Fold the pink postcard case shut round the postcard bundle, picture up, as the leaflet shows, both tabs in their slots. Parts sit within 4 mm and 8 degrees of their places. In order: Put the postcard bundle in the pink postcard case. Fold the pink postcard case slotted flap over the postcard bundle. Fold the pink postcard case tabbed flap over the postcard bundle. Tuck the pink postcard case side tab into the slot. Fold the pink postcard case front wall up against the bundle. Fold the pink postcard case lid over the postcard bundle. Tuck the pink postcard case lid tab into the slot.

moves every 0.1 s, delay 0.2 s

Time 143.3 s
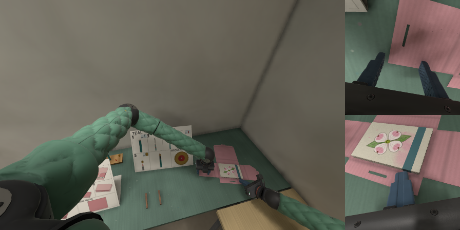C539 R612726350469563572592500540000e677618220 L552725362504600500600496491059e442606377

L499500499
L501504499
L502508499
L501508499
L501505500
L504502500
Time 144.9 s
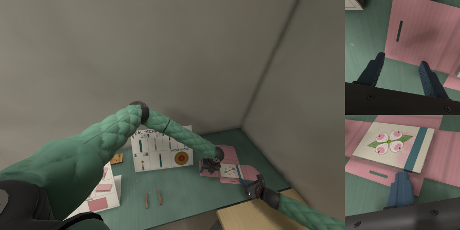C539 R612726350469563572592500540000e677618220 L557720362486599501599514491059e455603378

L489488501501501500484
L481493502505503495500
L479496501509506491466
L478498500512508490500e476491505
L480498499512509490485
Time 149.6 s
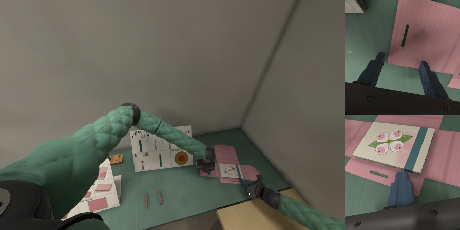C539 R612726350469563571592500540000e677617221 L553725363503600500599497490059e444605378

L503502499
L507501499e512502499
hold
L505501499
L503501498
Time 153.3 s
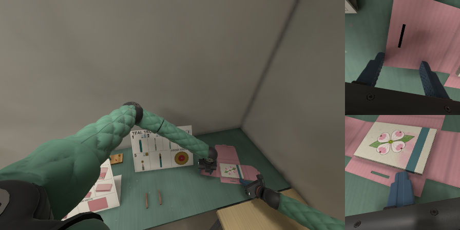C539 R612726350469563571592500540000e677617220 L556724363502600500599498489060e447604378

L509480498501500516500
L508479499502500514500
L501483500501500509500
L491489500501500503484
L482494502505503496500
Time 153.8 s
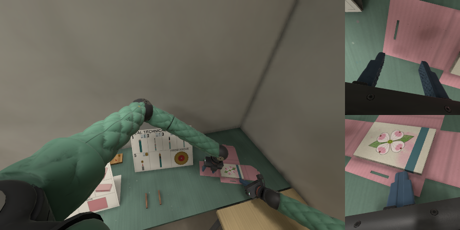C539 R612726350469563572592500540000e676617220 L559717363482598502598518489059e461599379

L478497501510506491466
L478499500512508490500e475491505
L478499499512509490460e475493504
L480498500512509489460e474497502
L482499500512508489460e474500501
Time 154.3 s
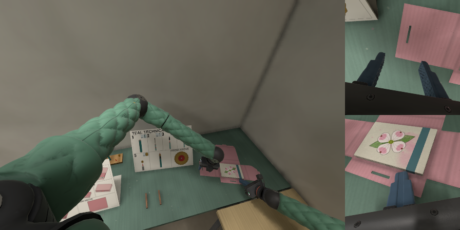C539 R612726350469563571592500540000e677617220 L552714363490598515598513484059e453594381

L485501501512508490462
L488503502513509492500
L493505503514509493500
L497505503514509493500
L500506503514509493500
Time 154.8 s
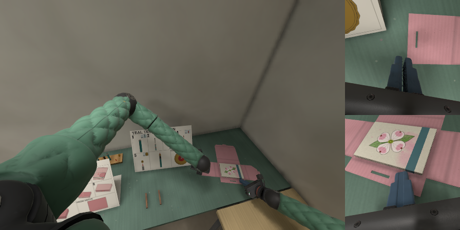C539 R612726350469563571592500540000e677617221 L543715364511592536595500469000e439594382

L501506503514509493500
L501507503514509493500e488524491
L500506503514509493500e480530487
L499506503515509493500e483527488
L500505503514509493500
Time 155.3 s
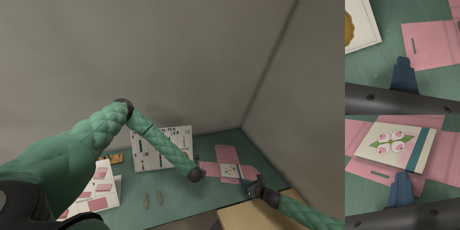C539 R612726351469563572592500540000e677617221 L544718366530578554589498454000e434601379

L500504501509506495500
hold
hold
hold
L499499500
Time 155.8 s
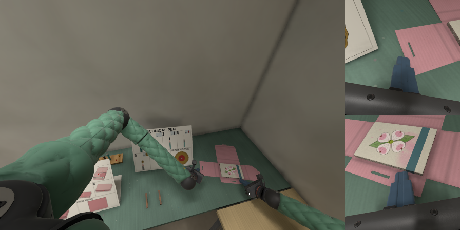C539 R612726351469563571592500540000e677617221 L544721367543564563583500444000e429610375

hold
hold
L500499499
hold
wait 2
L502499500494496502510
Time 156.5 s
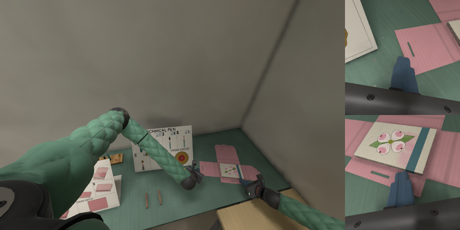C539 R612726351469563572592500540000e677617221 L544721367543564563583500444000e429610375

L504498499487493504517
L506497498484492505500
L505498497484492506508
L506497498483491506500
L506497498483491505509
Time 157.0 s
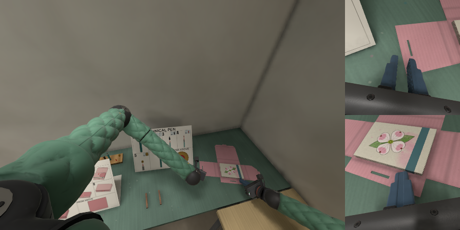C539 R612726351469563572592500540000e677617221 L546721367534577554588496452025e432608376

L505497497483492505500e515486506
L504496497484492505508
L505496497484492505500
L506496496484491506509
L506496497484492505500
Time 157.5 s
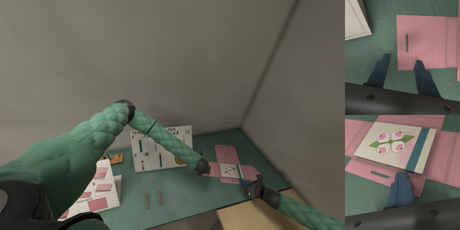C539 R612726351469563572592500540000e677617221 L549720365518593533595493468042e437601379

L506496497484492505508
L505499497483492505500
L506502496484492505500
L503512497490495503500
L501520498495497502500
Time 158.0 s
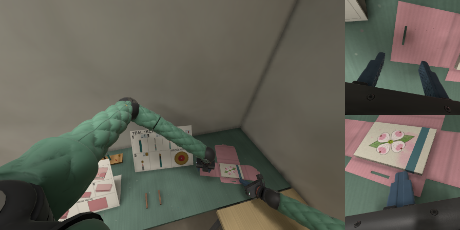C539 R612726350469563572592500540000e677617221 L553719364506600506599495485059e443599380

L499515499
hold
hold
hold
L499503500501501499500
L500507500
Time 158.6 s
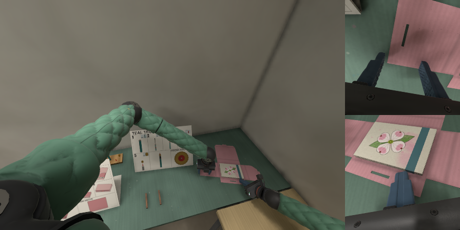C539 R612726350469563572592500540000e677617220 L554725363503600499599497489059e445603378

L500509500
L502507500
L504504499
L506503498
hold
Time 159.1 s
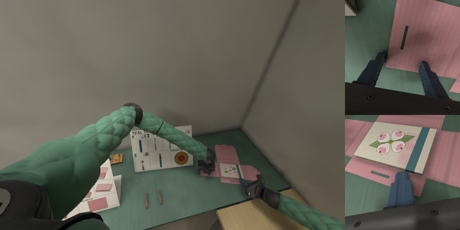C539 R612726351469563571592500540000e677618221 L554728364503600500599497488060e446605378

L504501499
L503493499e502497501
L504483499500500499500e503492503
L506476499500500502500e510488504
L508475498501500506500e520486504
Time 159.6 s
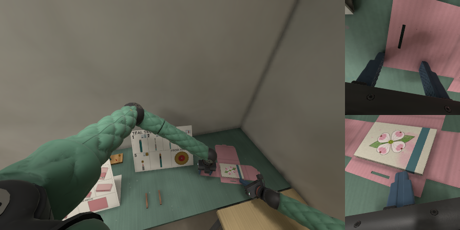C539 R612726351469563571592500540000e677618221 L556727363502600500599498488061e449605378

L511477497501500510500
L513480497501500511500
L506488499501500507500
L500494500
L497498500
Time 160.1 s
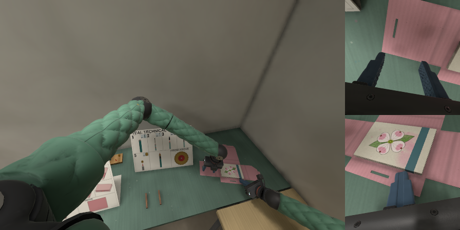C539 R612726351469563572592500540000e676617220 L560716362487599502599513489059e458597380

L498499500500500500500
L498501499500500499500
L493508500499500494500
L486516501499500489500
L483525502499500488500
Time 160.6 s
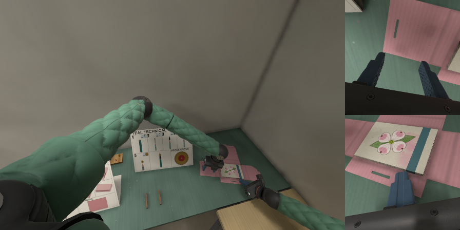C539 R612726350469563571592500540000e677617220 L560716362488599502599512488059e459597380

L487529501499501489500
L493524500
L499513500
L506504499
L507504499e510503498
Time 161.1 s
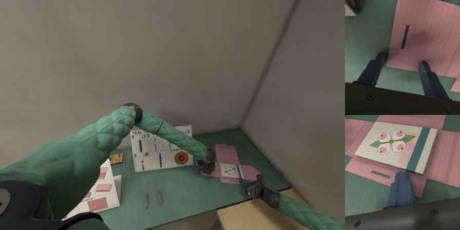C539 R612726350469563571592500540000e677617220 L554728363504600500599496488060e447605378

L507503499
L504502499
L504493499
L504485499
L504485499
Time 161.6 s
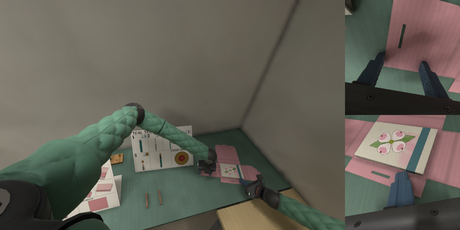C539 R612726351469563572592500540000e677618221 L556728364502600500599498488060e449605378

L503491498500500498500
hold
hold
L503496500
L502494501
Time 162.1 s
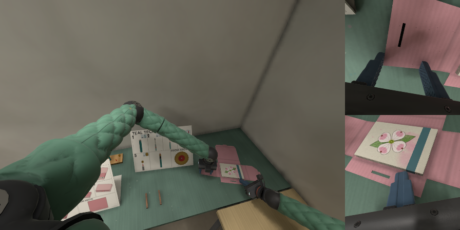C539 R612726350469563572592500540000e677618220 L556724363503600500599497488060e448603379

L501492501
L500492500
L500491499
L501491499
L502490499
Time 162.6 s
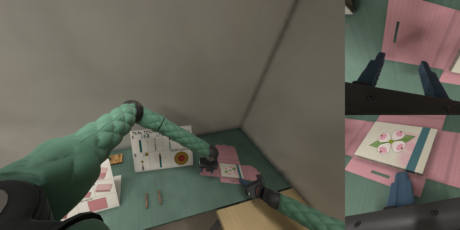C539 R612726350469563572592500540000e676618220 L557721364504600500599496488059e447602379

L503490499
L504490499
L504490499
L504490499
L504490499
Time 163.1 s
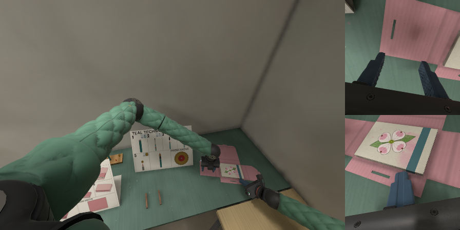C539 R612726350469563572592500540000e677618220 L559716363504600500599496488059e448600380

L505491499e508496501
L505491499e509496501
hold
hold
L499499499
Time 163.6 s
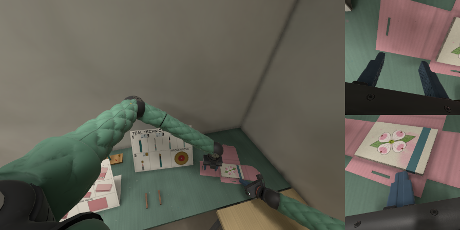C539 R612726350469563572592500540000e677617220 L562712363504600500599496488059e450597380

hold
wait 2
L496500500500492500496
L493501500500484500490
L491501500500481501500
L491501500500481501495
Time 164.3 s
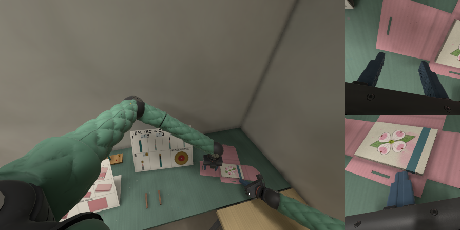C539 R612726350469563572592500540000e676617220 L561712363504600500600496495051e450597380

L491501500500481501500
L491501500500482500495
L491501500500482500500e496506498
L491502500500482501495
L491502500500481501500
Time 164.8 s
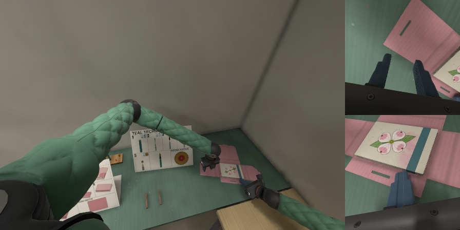C539 R612726350469563571592500540000e677617220 L557713363503600501596497529039e445601379

L491502500500481501494
L492501500500482501500
L492500501501482501495
L491501500501482501500
L490502500500481500495
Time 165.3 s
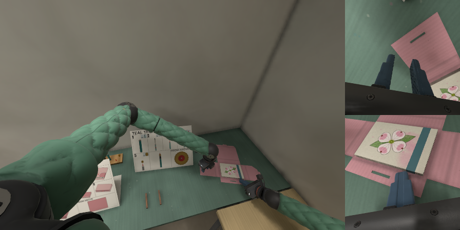C539 R612726350469563571592500540000e677618220 L553714364500600502580499559023e441604378

L491501500500481500500e495507497
L491501500500481501495
L492501499500482501500
L491502500500482500496
L491501500500482500500
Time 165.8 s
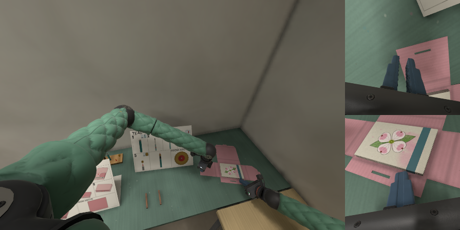C539 R612726350469563571592500540000e677618220 L549716364498600502555500583013e436608377

L491501500500481501500
L492501499500482501500
L492504500500482501492e498508496
L495517500500486501500e504512495
L498530500501490502500e512517493
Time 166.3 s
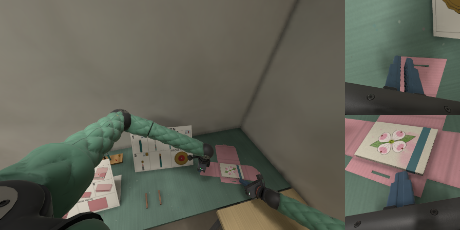C539 R612726350469563571592500540000e677618221 L545717364497600501525500597000e432612374

L500527498e512517493
L501514499
L500508500500500500500
L501506499
L503503499
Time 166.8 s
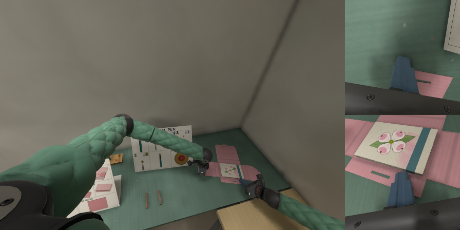C539 R612726350469563572592500540000e677617220 L545728364494600501513500599000e434618372

L506503499
L507503499
L506502499500500500500
L504494498500500503500
L504484498501500507500
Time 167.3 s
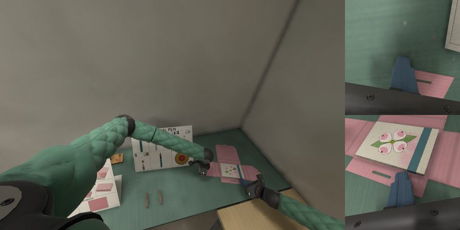C539 R613726351469563571592500540000e678618221 L547728365493600501512500599000e437619372

L507475498502500511500
L509471497502500514500
L512471497502500515500e542486505
L510475498501500514500e541486504
L505484499501500509500e528490502
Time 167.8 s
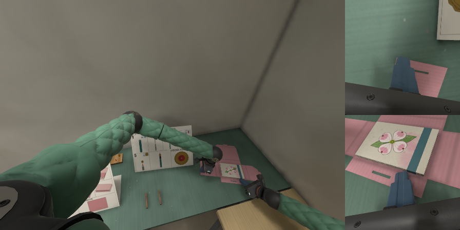C539 R612726350469563572592500540000e677617220 L549719363475597503512500599000e446615373

L500494500e512499499
L498498500500500501500
L498499500
hold
L500499500500502500510
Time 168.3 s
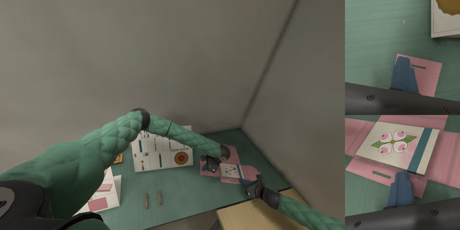C539 R611726350469563571592500540000e676618221 L550714363464593504512500599000e455611375

L500500500499508498508
L500501500497514497510
L500501501497517497500
L500501501497518497509
L501502500496518496500
